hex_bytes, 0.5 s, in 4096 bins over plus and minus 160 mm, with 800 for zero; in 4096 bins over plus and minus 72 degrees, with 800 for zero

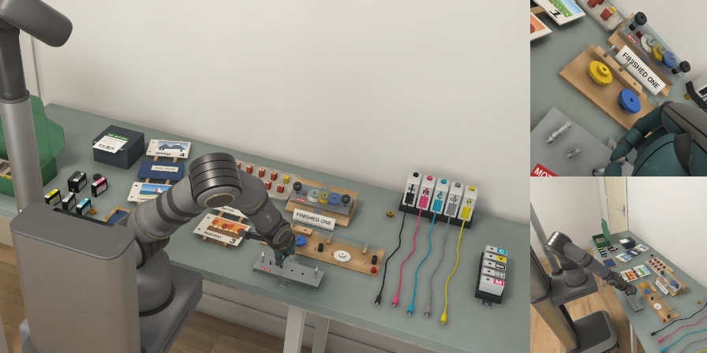R 124 1133 1281, -1 100 0, 51 0 86, 0, tips 15 31 90, 16 45 92, 6 38 53. Base. Camera 1166, 4 56 83, 100 -7 0

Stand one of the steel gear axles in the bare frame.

8007FB821800800800FE68008008008057F47F9800800800800800800
